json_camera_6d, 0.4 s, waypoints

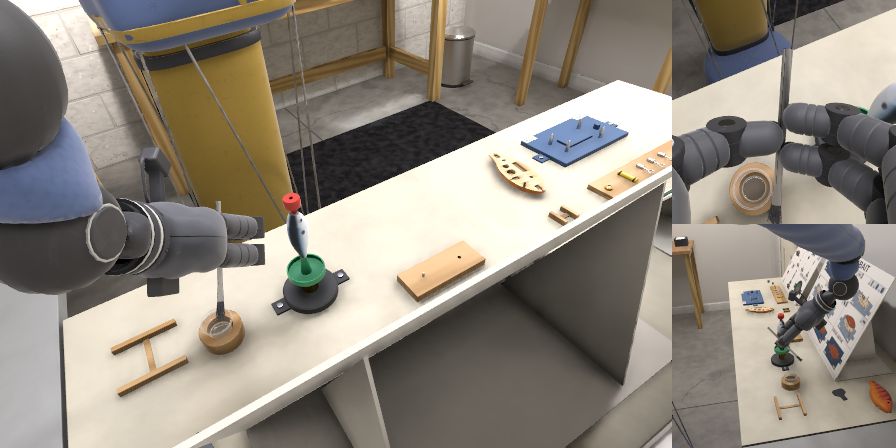R -145 28 507, 10 9 99, 99 -7 -10, 0, tips 0 -12 159, 15 9 160, -15 8 160. Base. Camera 484, -10 -74 -66
{"arm": {"position": [-0.145, 0.028, 0.507], "rotation": [-0.056, -0.994, 0.095, 0.993, -0.066, -0.098], "gripper": 0.000, "thumb": [0.000, -0.012, 0.159], "index": [0.015, 0.009, 0.160], "middle": [-0.015, 0.008, 0.160]}, "base": [0.000, 0.000, 0.000]}

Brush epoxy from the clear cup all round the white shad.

{"arm": {"position": [-0.138, 0.034, 0.471], "rotation": [-0.588, -0.693, 0.418, 0.805, -0.450, 0.387], "gripper": 0.000, "thumb": [0.000, -0.007, 0.158], "index": [0.015, 0.000, 0.153], "middle": [-0.015, -0.002, 0.153]}, "base": [0.000, 0.000, -0.001]}
